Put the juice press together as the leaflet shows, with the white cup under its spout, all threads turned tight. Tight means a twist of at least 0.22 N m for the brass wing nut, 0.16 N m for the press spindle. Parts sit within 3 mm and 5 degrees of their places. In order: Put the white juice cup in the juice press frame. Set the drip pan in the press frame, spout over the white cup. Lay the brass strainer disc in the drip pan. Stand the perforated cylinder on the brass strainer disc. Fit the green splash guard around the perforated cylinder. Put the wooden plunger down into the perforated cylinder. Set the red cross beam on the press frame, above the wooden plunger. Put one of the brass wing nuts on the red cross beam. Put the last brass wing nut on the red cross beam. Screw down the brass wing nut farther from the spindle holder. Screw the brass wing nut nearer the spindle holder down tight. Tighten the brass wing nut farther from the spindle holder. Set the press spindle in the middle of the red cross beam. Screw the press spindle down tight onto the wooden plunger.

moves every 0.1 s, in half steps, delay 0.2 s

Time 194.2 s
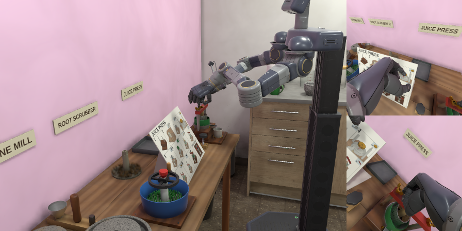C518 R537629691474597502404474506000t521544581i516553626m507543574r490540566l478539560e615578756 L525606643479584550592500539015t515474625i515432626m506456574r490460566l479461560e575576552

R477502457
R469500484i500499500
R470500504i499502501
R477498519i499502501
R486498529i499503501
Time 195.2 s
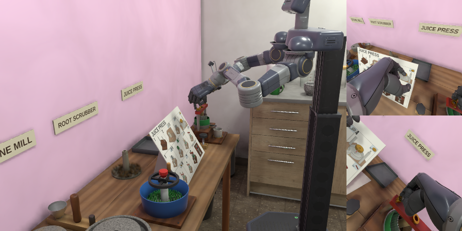C518 R529629691474597501404474505000t521544581i517549625m507543574r490540566l478539560e613577755 L525607643479584550592500539015t515474625i515432626m506456574r490460566l479461560e575577552

R534500494
R527500480i500499500
R518500471i500496499e485504489
R508500463i501494499e475502483
R498500456
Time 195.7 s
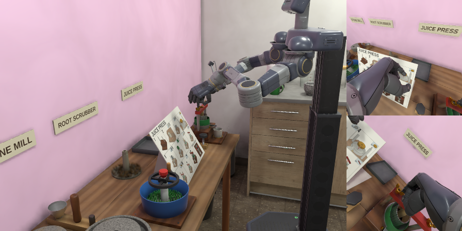C518 R536629691474597502404474506000t521544581i516556627m507543574r490540566l478539560e616579756 L525607643479584550592500539015t515474625i515432626m506456574r490460566l479461560e575577552

R483500453i501495499
R475500449i501494498
R471500454i500497499
R470502460i500502501
R470502474i499507503
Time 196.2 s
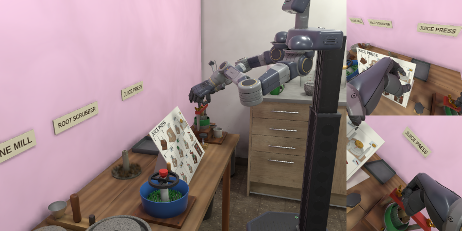C518 R534629691474597505404474509000t521544581i519539621m507543574r490540566l478539560e611579753 L526606645479584550592500539015t515474625i515432626m506456574r490460566l479461560e576577552

R475504515i499507503e507490510
R494502534i499506503
R514498541i498510504
R528498535i498509503
R535500522i498505501
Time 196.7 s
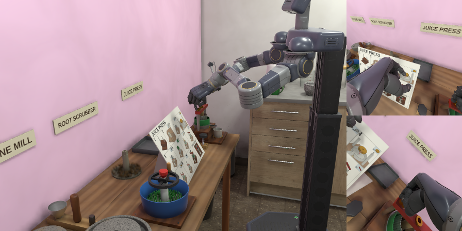C518 R528630688474597501403474504000t521544581i518544623m507543574r490540566l478539560e612578754 L524607641479584550592499540015t515474625i515432626m506456574r490460566l479461560e576577551

R534500500i499500500
R529498486i499500500
R521498475i500497499e492504492
R514500467i500494498e481504487
R502500460i501492498e471504480
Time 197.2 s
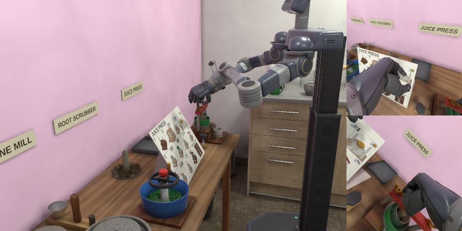C518 R536630692474597502404474506000t521544581i516556627m507543574r490540566l478539560e616580756 L525606643479584550592500539015t515474625i515432626m506456574r490460566l479461560e575577552

R489500455i500495498
R477500455i500497499
R469500478
R470498498i500501500
R475498517i500501500
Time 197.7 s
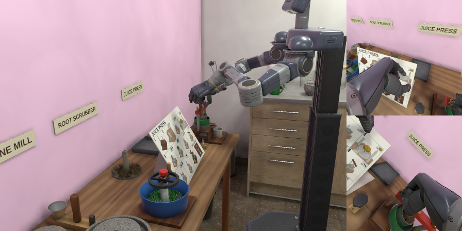C518 R534630685474597501404474505000t521544580i518544623m507543574r490540566l478539560e610580752 L525606643479584550592500539015t515474625i515432626m506456574r490460566l479461560e576577551

R484498529
R494498534t500501500i499503501
R506498534i499503501e519490517
R518500531i499504501e523488521
R529500522i499504501
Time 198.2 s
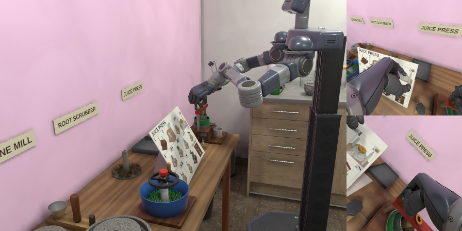C518 R529630689474597501404474505000t521544580i518545624m507543574r490540566l478539560e612579754 L525607643479584550592500539015t515474625i515432626m506456574r490460566l479461560e576577551

R537500510i499504501
R536500496
R529500484
R519500479
R513500479i500497499
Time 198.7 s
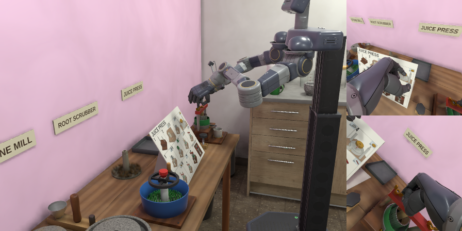C518 R535630692474596502404474506000t521544580i516552626m507543574r490540566l478539560e617580757 L525607643479584550592500539015t515474625i515432626m506456574r490460566l479461560e575577552

Ri500497499
R507500484
R505500484i500496499
hold
Ri500495499
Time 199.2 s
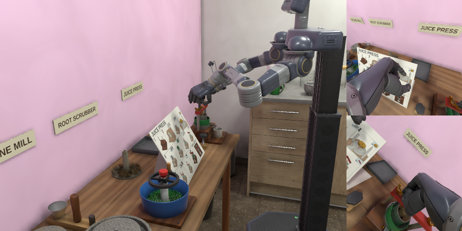C518 R536630692474597502404474506000t521544580i517552626m507543574r490540566l478539560e616580756 L525607644479584550592500539015t515474625i515432626m506456574r490460566l479461560e575577552

Ri501495498
R505500486
R504500492i501492498
R500500498i501493498
R496500502i501492497
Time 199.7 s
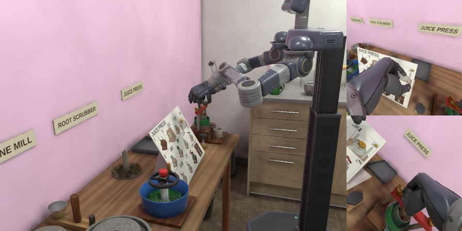C518 R536630691474597502404474506000t521544580i517550625m507543574r490540566l478539560e616580756 L525607643479584550592500539015t515474625i515432626m506456574r490460566l479461560e576577552

R496496502i501496498
R500476500i500498499e492480502
R502456500e490470505
R502452500i500501500e490468505
R502460500i499502501
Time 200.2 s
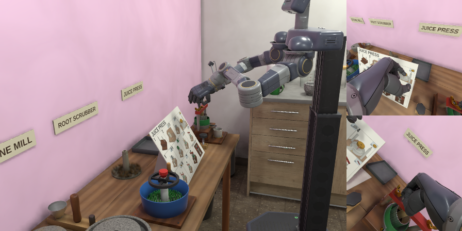C518 R534627692474597501404474505000t521544580i518544623m507543574r490540566l478539560e616576757 L525607643479584550592500539015t515474625i515432626m506456574r490460566l479461560e576577551

R502476498i499503501
hold
Ri500501500
Ri500502501
Ri500502501
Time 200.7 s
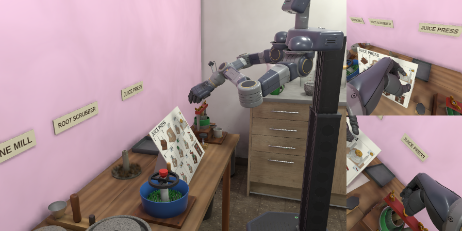C518 R534620692474597501404474505000t521544580i518546624m507543574r490540566l478539560e615573758 L525607643479584550592500539015t515474625i515432626m506456574r490460566l479461560e575577552

hold
Rt500500502i499504501
Rt499498518i497517504
Rt497481538i497538504
Rt495458541i498550500
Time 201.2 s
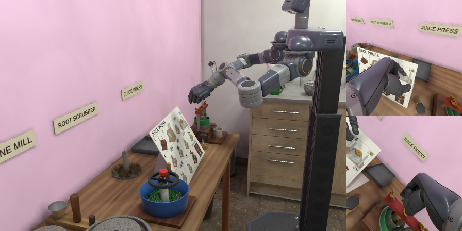C518 R534620692474597501404474505000t521544585i517551625m507543574r490540566l478539560e615573758 L525607643479584550592500539015t515474625i515432626m506456574r490460566l479461560e575577552

Rt496448525i500543496l501500500
hold
Rt499481498
Rt499492498
hold
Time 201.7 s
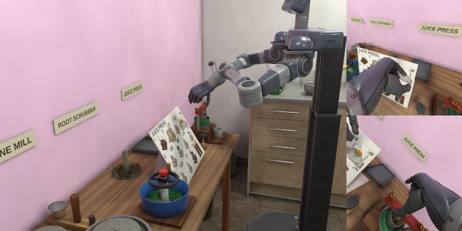C518 R534620692474597501404474505067t516491624i515604624m507543574r490540566l479539560e615573758 L525607643479584550592500539015t515474625i515432626m506456574r490460566l479461560e575577552

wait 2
Rt500503501i500499500
R502500498500492498500t501514501i500491501
R500500498500484496500t501516502i500488501
R500500498500478494500t500514501i500491500
R500502496500472494500t500511500
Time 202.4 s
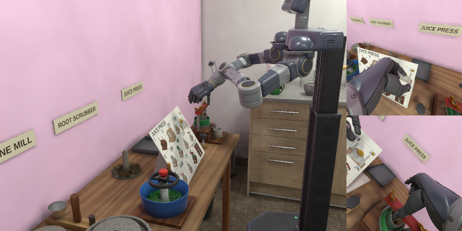C518 R534620692476597500403476500055t515499625i515594627m507543574r490540566l479539560e616572759 L525607643479584550592500539015t515474625i515432626m506456574r490460566l479461560e575577552

R500502496502468494500t500510500i500494499e505454512
R498502496502466492500t500510499i500491499
R498500496502466492500t500510500i500490500
R500500496502466492500t500510500i500488500
R500500496504466492500t500509500i500488500
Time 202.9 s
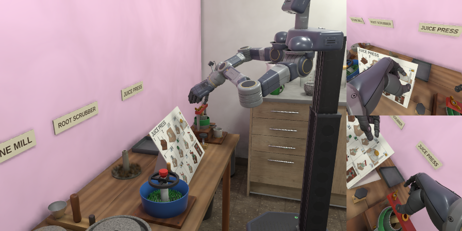C518 R534621691483598495406483471033t515514624i515582625m507543574r490540566l479539560e616560761 L525607643479584550592500539015t515474625i515432626m506456574r490460566l479461560e575577552

R500500496504466494500t500509500i500488500
R500500496504466494500t500508500i500494500
R498500496504466494500t500503500i500495500e488498493
R498500494504466494500t500504500i500496500
R500502494504466494500t500503499i500494499l500500499
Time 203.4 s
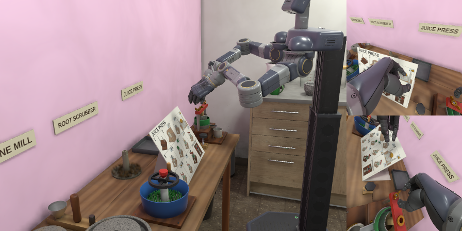C518 R533621690491600495419490442014t515527625i515568626m507543574r490540566l479539560e613550759 L525606643479584550592500539015t515474625i515432626m506456574r490460566l479461560e575577552

R502502494506464494500t500502500i500498500
R502502494506464494500e477526485
R500502492506468496500
R500500492504472498500
R500500494504480498500l500500501
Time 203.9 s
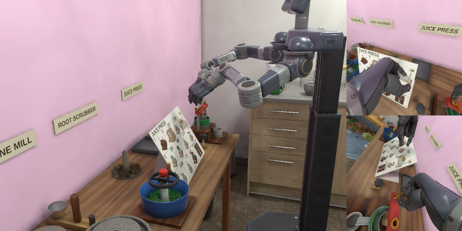C518 R532622689498600498441497420010t515529625i515565626m507543574r490540566l479539559e609558757 L525607643479584550592500539015t515474625i515432626m506456574r490460566l479461560e575577552

R502502498504486498500
R502500498
R502500498500498500500
hold
hold
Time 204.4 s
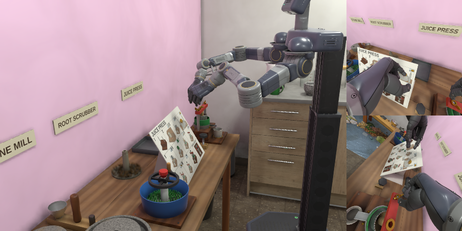C518 R532623688500600500450500413010t515529625i515565626m507543574r490540566l478539560e607560755 L525607643479584550592500539015t515474625i515432626m506456574r490460566l479461560e575577552

R502512500
R502524500
R502528500
R502526502500502500500
R502516500500510500500
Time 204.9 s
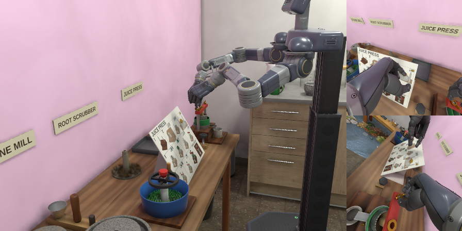C518 R532627688500600500450500413010t515529625i515565626m507543574r490540566l478539560e607563754 L525607643479584550592500539015t515474625i515432626m506456574r490460566l479461560e575577552

R502502500500518500500e504484504
R504498500500524502500
R504498500502532502500
R502500500500536500500
R500498498500536500500e492454494
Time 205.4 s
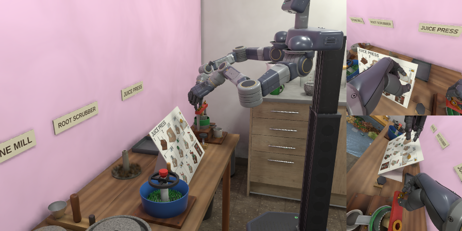C518 R532629688500600500435500424010t515529625i515565626m507543574r490540566l478539560e608559755 L525607643479584550592500539015t515474625i515432626m506456574r490460566l479461560e576576552

R502498498500538500500
R502498500500538500500i499500500
R502498500500538500500
R502498500500540500500
R502498500500540500500t503502499
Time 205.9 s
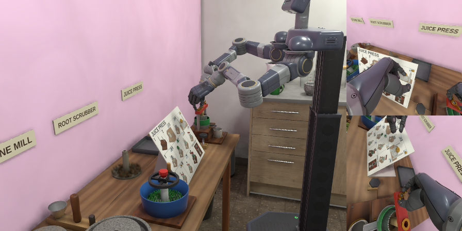C518 R532629688500600500413500450011t513528625i515565626m507543574r490540566l478539560e605547753 L525607643479584550592500539015t515474625i515432626m506456574r490460566l479461560e576576552

R502498500500540500500t504502499e487496489
R502498502500540500500i499499499
R500498502500540500500t506503500
R502498502500540500500
R502498502500538500500t505502500e481508483
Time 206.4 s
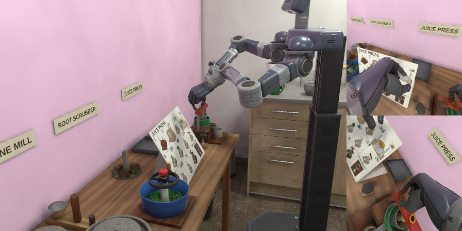C518 R532629688500600500401500484012t512527624i516565625m507543574r490540566l478539560e602546750 L525607643479584550592500539015t515474625i515432626m506456574r490460566l479461560e576577552

R502498502500536500500t504506499i500495499m500500499r500500499l501500499
R502498502500534500500t505510498i501491498m500500497r500500497l501500497
R502498502500526500500t506512497i501489497
R504498502500518500500m500500497r500500497l501500497
R504498504502512500500m500500497r500500497l501501497
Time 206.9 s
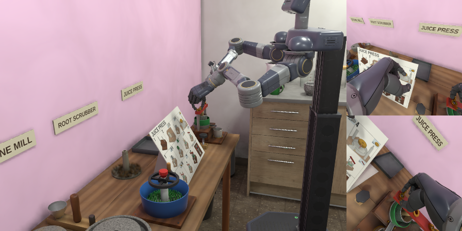C518 R532629688500600500401500513010t508528624i517563625m507543572r490540564l479539558e598549747 L525607643479584550592500539015t515474625i515432626m506456574r490460566l479461560e576577552

Rt508510498i500491497m500500497
R504498504500502500500i500492498m500500497r500500497l500500498
Rt508509499m500500497r500500497l500500498
Rm500500497l500500498
Rm500500497r500501498l500501498
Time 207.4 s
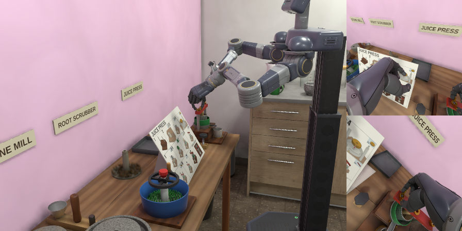C518 R532629688500600500402500517010t508529623i517563625m507544567r490540560l479539554e598549747 L525607643479584550592500539015t515474625i515432626m506456574r490460566l479461560e576577552

R502498502500508500500t507507499i499494498
R502498502500514500500t507506500i498495499m500501499r500502499l500501499
R502498504502518498500t508505500i499497499m500501501r499502500l500501501e487500487
R504498504502520498500t508504500i498498499m500500502r499501502l500500502
R504500504500518500500t509503500m500500504r500500503l500499503
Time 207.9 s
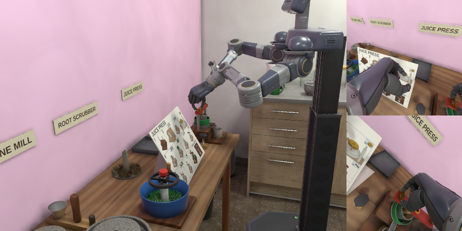C518 R532629688500600500403500524010t507529624i517564626m507544565r490542557l478541552e596550745 L525606643479584550592500539015t515474625i515432626m506456574r490460566l479461560e576577552

R504500504500514500500i498498499r500499503
R504498506500510500500t509502500m500500504r500499503l501499502
Ri498499500l501500502
Ri498498499r500500502
Rt509506500i499495499
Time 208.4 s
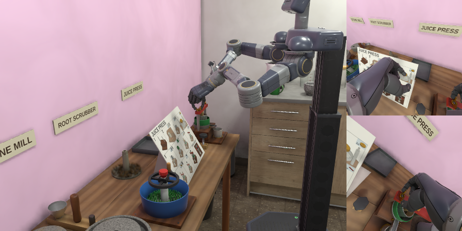C518 R532629687500600499406500533011t506528623i517565626m507544570r490541562l479540556e595550744 L525607643479584550592500539015t515474625i515432626m506456574r490460566l479461560e576577552

R504498502500500500500m500500499r500500499l500500499
Rm500500498r500500498
Rl500500498
hold
Rm500500499r500501499
R502500504500498500500t509503500i499497499m499500500r500501500l501500500
